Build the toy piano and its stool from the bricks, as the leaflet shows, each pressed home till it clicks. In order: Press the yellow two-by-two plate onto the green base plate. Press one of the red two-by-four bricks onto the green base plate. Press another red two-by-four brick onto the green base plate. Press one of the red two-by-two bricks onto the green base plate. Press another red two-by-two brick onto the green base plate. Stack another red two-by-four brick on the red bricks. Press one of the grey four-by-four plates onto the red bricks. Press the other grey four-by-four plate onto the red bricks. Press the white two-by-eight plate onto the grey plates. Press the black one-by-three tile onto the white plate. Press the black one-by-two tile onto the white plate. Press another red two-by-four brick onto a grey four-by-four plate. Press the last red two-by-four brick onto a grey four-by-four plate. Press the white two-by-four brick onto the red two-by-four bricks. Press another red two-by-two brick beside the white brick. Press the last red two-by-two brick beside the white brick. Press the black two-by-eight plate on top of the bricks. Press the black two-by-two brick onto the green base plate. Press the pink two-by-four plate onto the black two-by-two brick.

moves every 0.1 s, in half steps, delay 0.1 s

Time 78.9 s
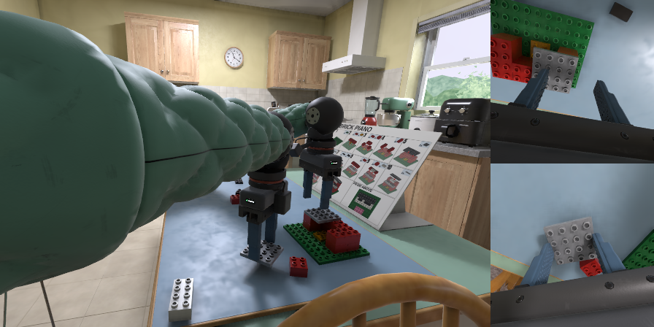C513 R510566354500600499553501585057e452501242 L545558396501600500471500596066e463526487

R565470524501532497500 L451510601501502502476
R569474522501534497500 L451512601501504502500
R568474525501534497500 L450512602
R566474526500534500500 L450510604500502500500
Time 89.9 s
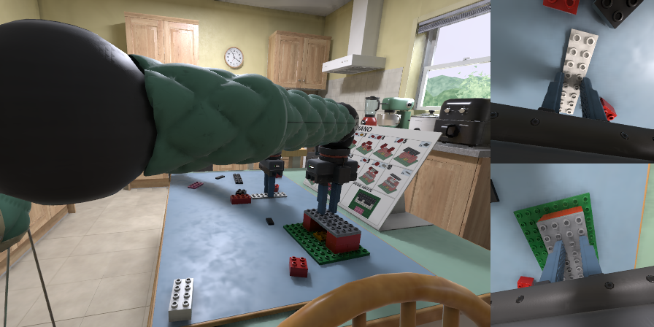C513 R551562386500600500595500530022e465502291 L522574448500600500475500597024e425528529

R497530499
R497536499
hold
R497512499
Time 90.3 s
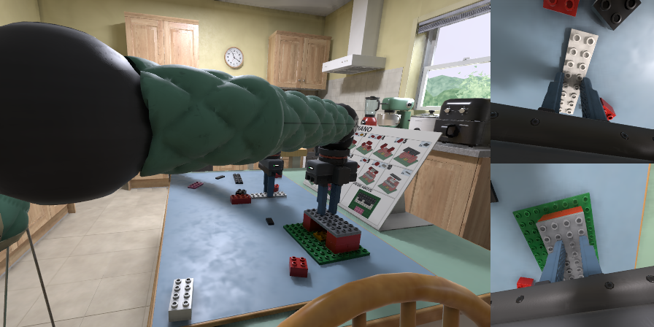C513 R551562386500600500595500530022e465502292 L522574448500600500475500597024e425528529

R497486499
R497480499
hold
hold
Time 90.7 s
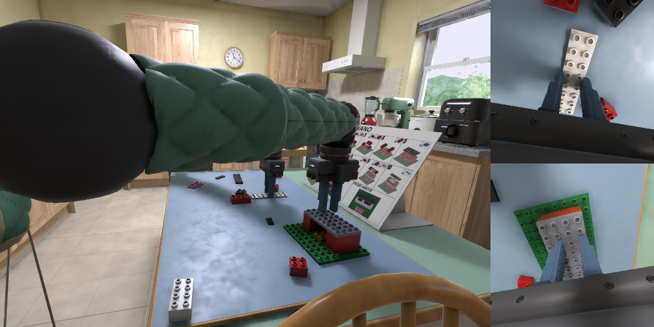C513 R551560386500600500595500530022e465502292 L522574448500600500475500597024e425528529

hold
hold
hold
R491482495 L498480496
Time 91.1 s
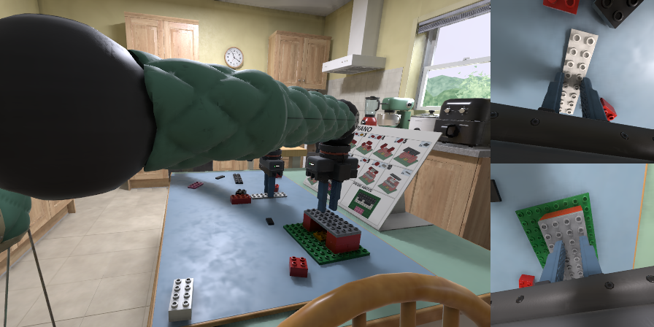C513 R551560386500600500595500530022e465501292 L522574448500600500475500597024e425528529

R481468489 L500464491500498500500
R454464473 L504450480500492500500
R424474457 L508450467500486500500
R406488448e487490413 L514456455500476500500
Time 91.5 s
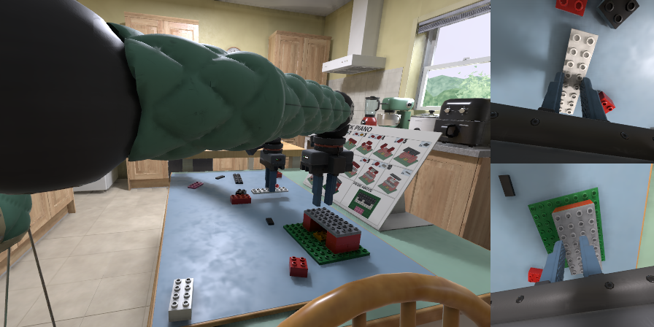C513 R545555383500600500595500530022e464498286 L523567446500600500472500596024e427527528

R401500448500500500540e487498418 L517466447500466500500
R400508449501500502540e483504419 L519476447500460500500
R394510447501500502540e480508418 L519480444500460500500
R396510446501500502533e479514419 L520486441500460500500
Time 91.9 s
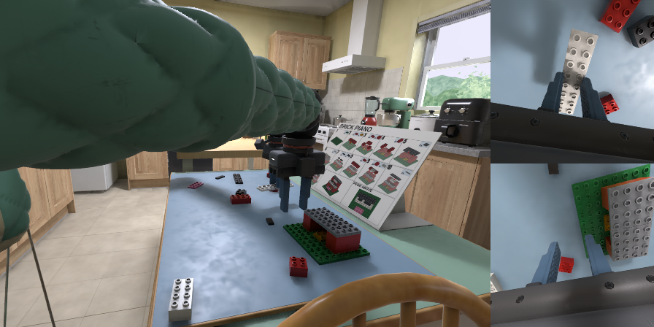C513 R525555373501600500595499530047e460495266 L527561435500600500450500586025e434526522

R396508446e479508428 L520484439502460499500
R396510446e477508434 L520490439502460499500
R396512446e474512433 L520492439500460500500e547508450
R399508447 L520488441500460500500
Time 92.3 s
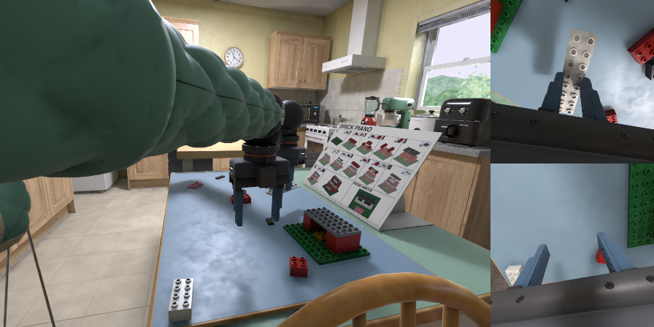C513 R504558362501600500595499530069e454495248 L531560423500600500427500569024e443527513

R404508449 L520486441499460498500
R412508456 L520490439499460498500
R430506465 L519490442500460500500
R448502476 L520490441500460500500
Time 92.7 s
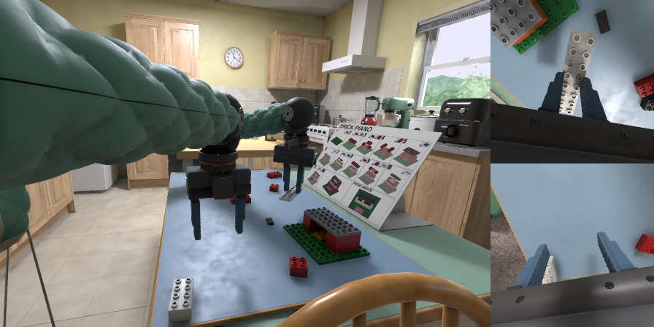C513 R486560353501600501595499530069e447496234 L535558411500600500411500545024e451527504

R467502483 L520490441500460500500
L520488441500460500500
R493498495 L519488442500460500500e540500441
L520488439501460497500e536500442
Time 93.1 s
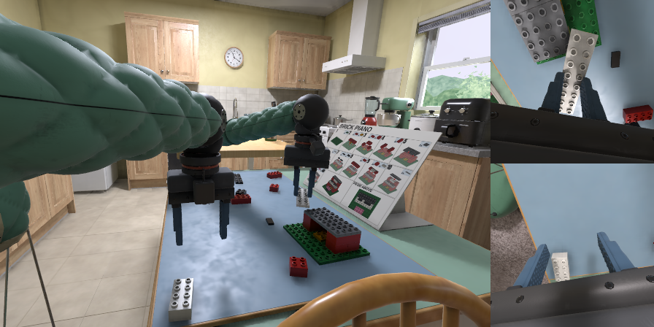C513 R480561350500600500595499530069e445496229 L540556399500600500402500518024e458528494

L518490440501462497500e536502441
L518490440500462500500e535502439
L520494441500460500500
L520500441500462500500
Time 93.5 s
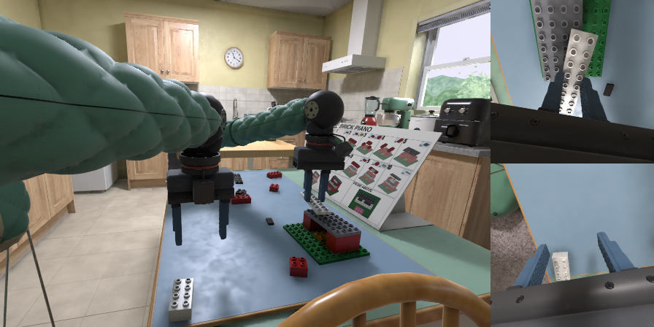C513 R480561350500600500595500530069e445496229 L544555387500600500401500490024e464527484

L516508446499466498500
L510512462499478498500
L505514478500490500500
L503508492
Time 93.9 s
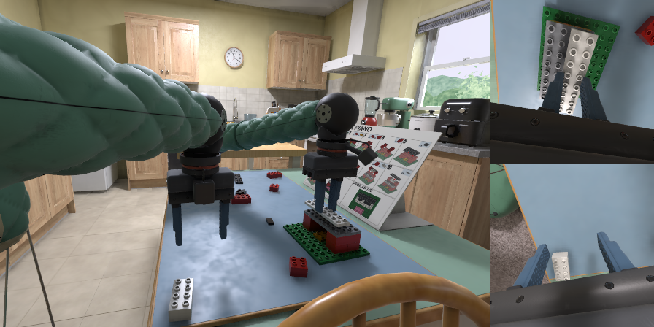C513 R480561350500600500595500530069e445496229 L547557378500600500405500470024e469528475

hold
hold
L496496497
hold
hold
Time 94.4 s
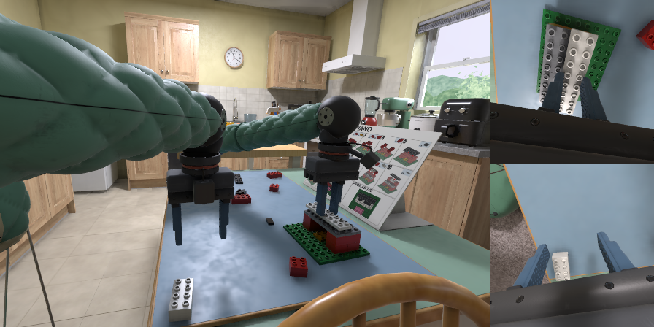C513 R480561350500600500595500530069e445496229 L547558377500600500405500470024e469529473

L496506500
L495514503500498500500
L495510504
L497502504
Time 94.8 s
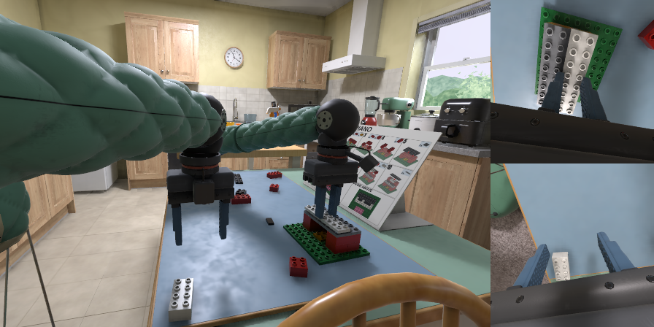C513 R480561350500600500595500530069e445496229 L547560378500600500405500469025e469530474

L496500500
L494500496
L496500497
L501502497
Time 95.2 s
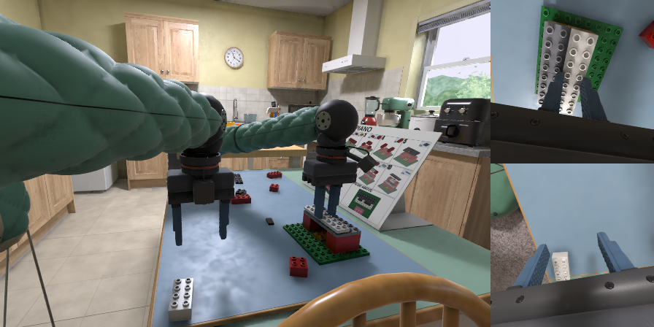C513 R480561350500600500595500530069e445496229 L547560378500600500405500469024e469530474

L499522498
L499542498
L497550499
L497552499
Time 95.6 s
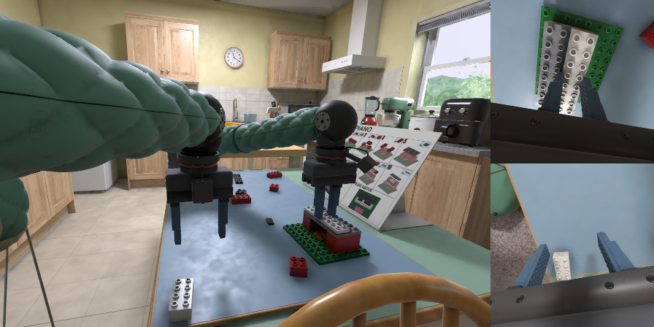C513 R479560350500600500595499530069e445496229 L547561378501600500405501469025e469530474

L497526499
L497504499e505498491
L497498499
hold
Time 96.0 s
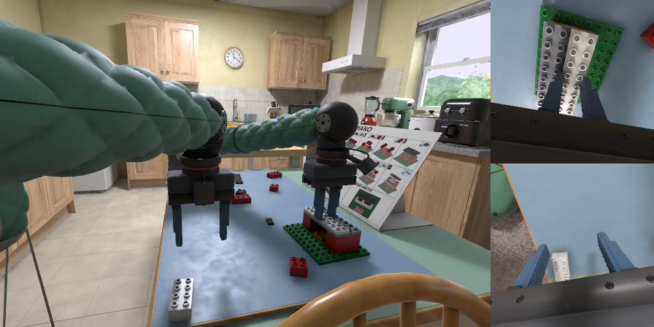C513 R480561350500600500595500530069e445497230 L547561378500600500405500469025e469530474

hold
hold
L497498499500500500514
L497498499500500500509
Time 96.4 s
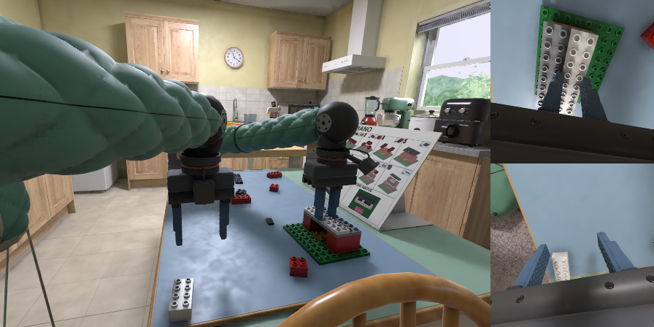C513 R480561350500600500595500530069e445496229 L547561378500600500405500469025e469530474

hold
hold
L497494499
L493480503
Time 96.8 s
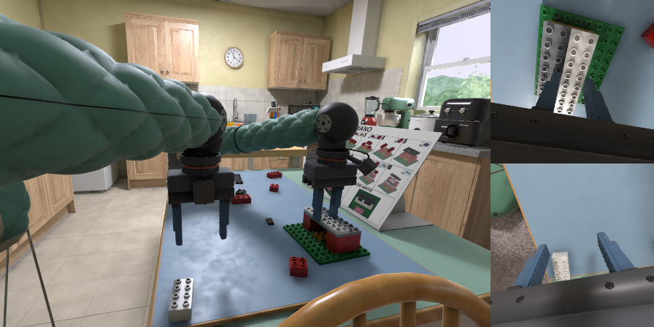C513 R480561350500600500595500530069e445496229 L547562378500600500405500469034e469530475

L486468513
L473464540500496500500
L457472567500492500500
L445484589500488500500
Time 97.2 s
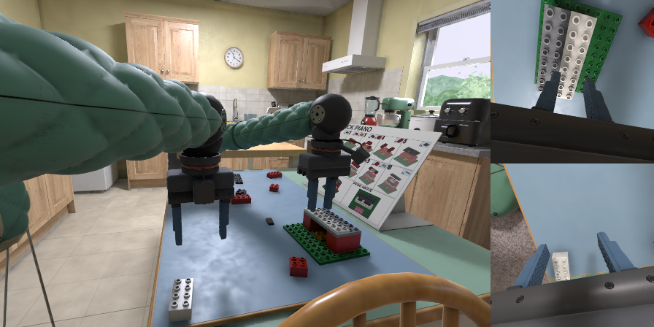C513 R480561350500600500595500530069e445496229 L544557384500600500406500467034e467528478

R499498503500500500510 L441496593500486500530
R503498516 L440504591500486500500
R507498532 L440506591500484500500e443506579
R509498551 L441506593501484502500e438502579
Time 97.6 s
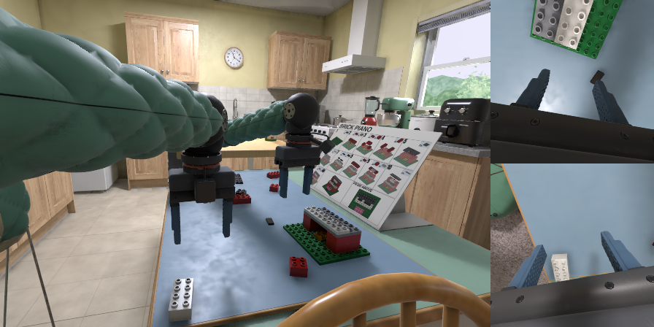C513 R481561352500600500595500530079e445496230 L532556403501600500409501459064e456530496

R508498563500502500500 L441506593501486502500e437502573
R511498568 L439506594501486502500e431504573
R512498570500502500500 L440506591500484500500e429500570
R512498570 L440506591500484500500
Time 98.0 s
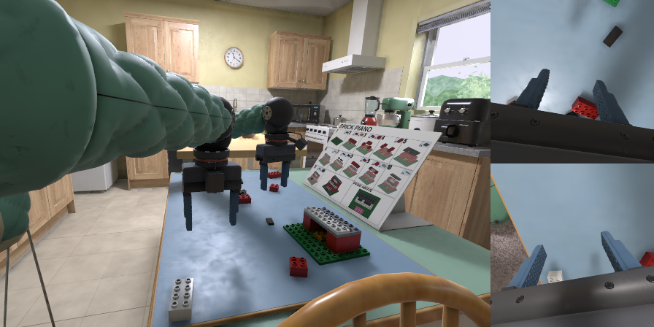C513 R483561366500600500596500529079e451496242 L521558422500600500414500449064e442529514

R510498566499502498500 L442504591501486502500
R512498565e526502572 L442504591501486502500
R513498567502502499500e524504573 L442504591500486500500
R512498570502502499500 L441506593500484500500
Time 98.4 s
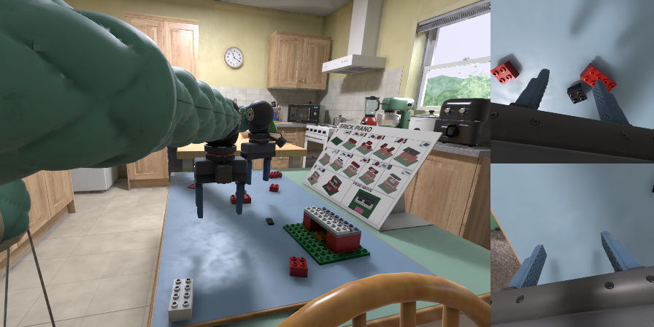C513 R486561380500600499596500528079e457496255 L509560442500600500420500440064e425527529

R510498571 L441506593500484500500
R511498568500502500500 L440506591501484502500
R513498567 L442504591500486500500
R513498567 L443504592500486500500
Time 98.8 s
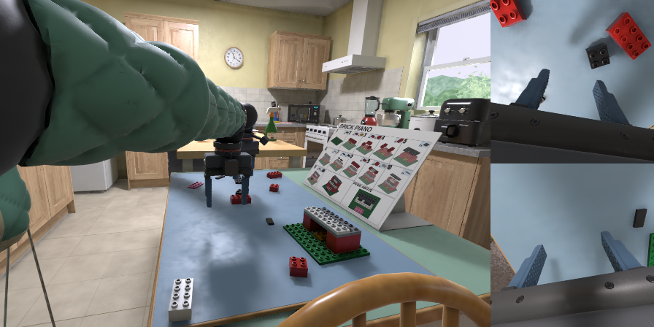C513 R489561395499600500596501527079e461496270 L498562461500600500427500431064e405523541

R510498566501502497500 L442504591500486500500
R511498568 L440504591501484502500
R512498570 L440506591500484500500
R511498568500502500500 L442506591500486500500
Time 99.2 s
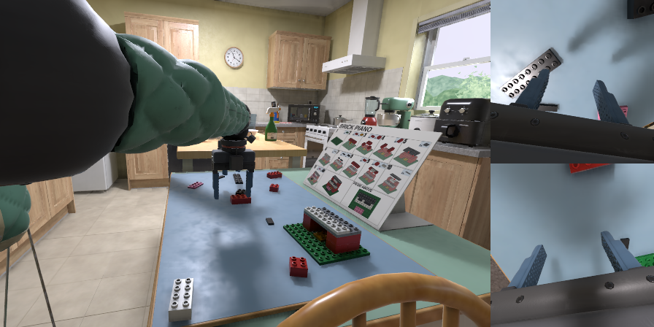C513 R492561409500600500597500526079e464497284 L486564481500600500435500424064e384517550

R510498566 L444510587500486500500
R513500567502502499500 L452514575500486500500
R513502567 L460520559500486500500
R511508564 L475520536
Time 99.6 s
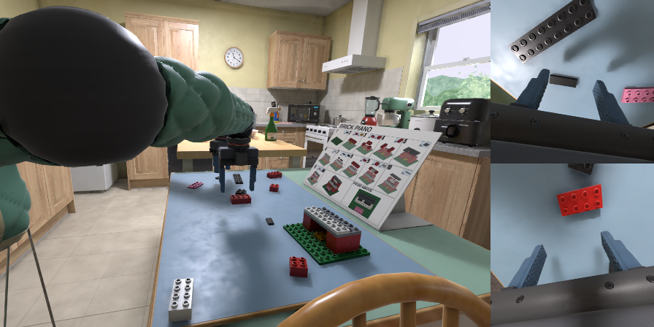C513 R495562423500600500597500525079e465498298 L476567498500600500443500418064e364508554

R509514560500502500500 L487518520
R507520541 L495512504
R503518521
R500510504501500497500
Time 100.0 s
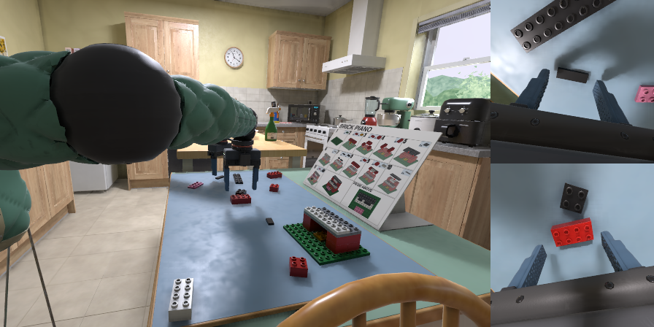C513 R498565434499600500597501524079e465500311 L474571502500600500445500417064e359506555

L496494497500498500500
hold
L497496499
R497498499 L499498498
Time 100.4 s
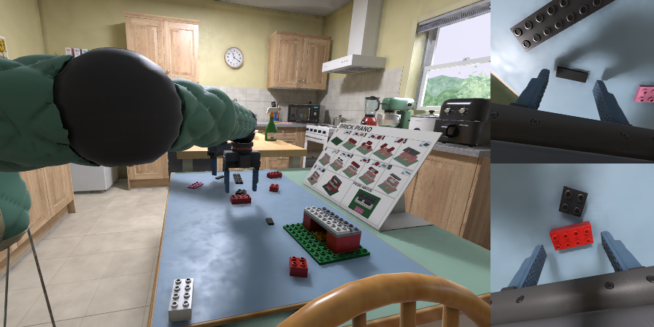C513 R498566434500600500597500524079e465501312 L474571502500600500445500416064e359506555

R497508499 L499504498
R497518499 L499512498502500499500
R497524499 L499516498
R497524499 L499514498
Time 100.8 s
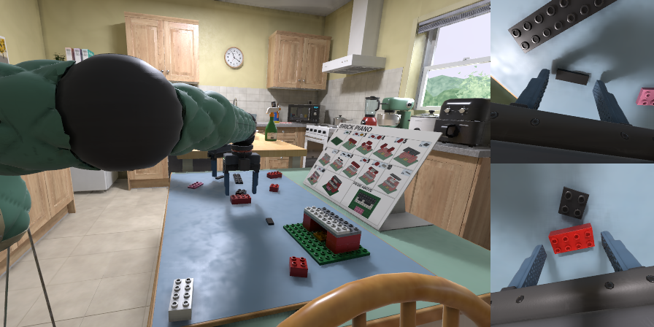C513 R497569434500600500597500524079e465502312 L474573502500600500445500416064e359506555

R496516497 L499508498
R496510497
hold
hold
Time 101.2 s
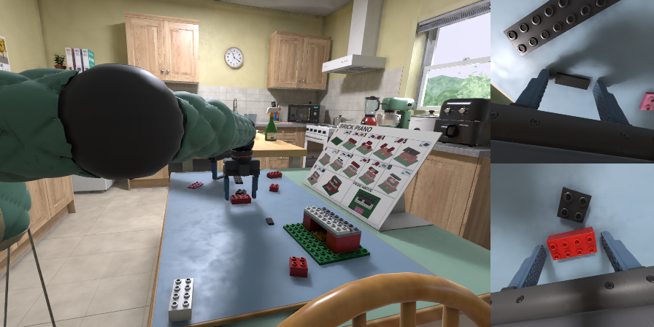C513 R497573434500600500597500524079e465504312 L474575502500600500445500416064e360506555

R497496499500500500460 L497496499500500500460
R497496499500500500460 L497496499500500500460
R499496498500500500460 L497496499500500500460
R499496498500500500490 L499496498500500500460
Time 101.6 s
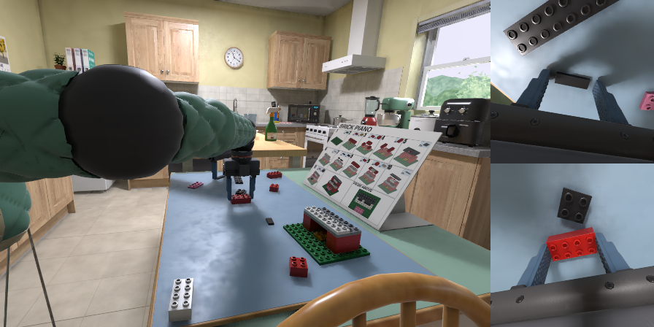C513 R497573434500600500597500524062e465505312 L474575502500600500445500416051e360506555

R499496498500500500490 L499496498500500500460
R496498497500500500490 L499496498500500500490
R496494497 L499494498500500500490
R497480495 L500480496500500500490
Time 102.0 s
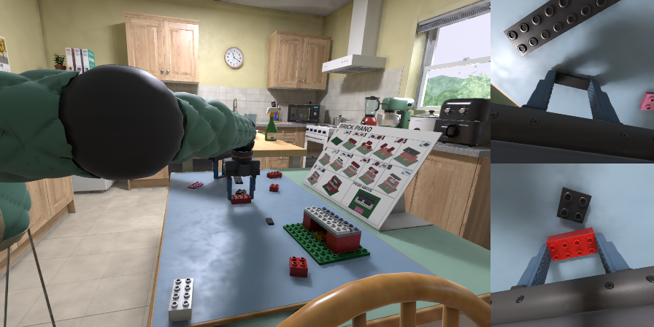C513 R497573434500600500597500524062e465505312 L474575502500600500445500416047e360506555

R497464490 L502462490
R493452472502508499500 L514446469500496500500
R489448454502516499500 L528440448500492500500
R488456439500526500500 L543452428502488499500
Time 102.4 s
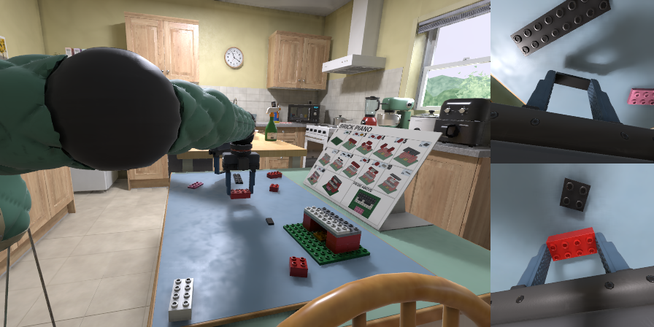C513 R497566431501600500598499520062e465502309 L476567498500600500447500415047e362507555

R487472431499534503500 L548468419500486500500
R485488427499536503500e499488443 L550484416500484500500
R483492424500538500500e498490436 L551488413500482500500e606538475
R482494426500538500500 L549488414500484500500e602536468
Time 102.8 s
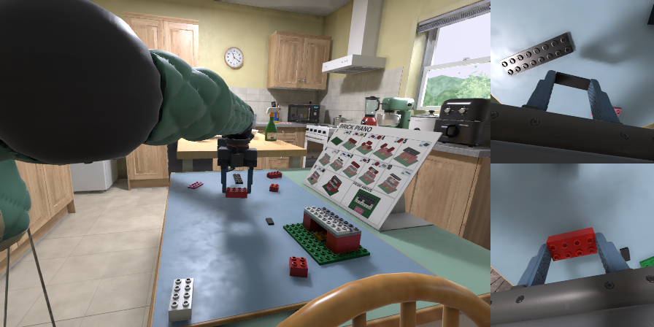C513 R494562417500600500600500497062e465497295 L486562482500600500456500410047e379515551

R482494426500538500500 L549486414500484500500e600532467
R484494426500536500500 L549492414500482500500e602536459
R484498426500536500500 L552490415501482497500e599532456
R486494425500538500500 L551490413499484498500
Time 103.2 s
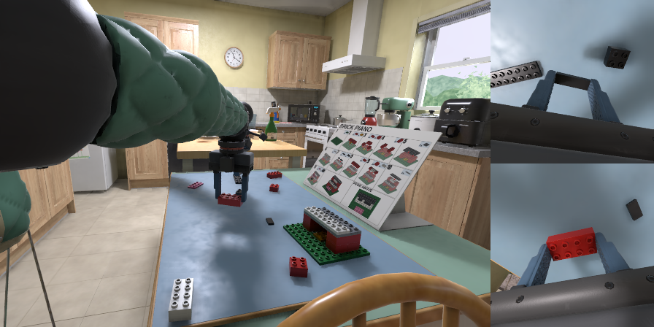C513 R491561402500600500596500471062e463495280 L497560464500600500468500405047e398521545

R483498424498538501500 L549490414500484500500
R483496424498538501500 L549488414500482500500
R483496424501538502500 L551488413500482500500
R484496426501538502500 L550490416499484498500
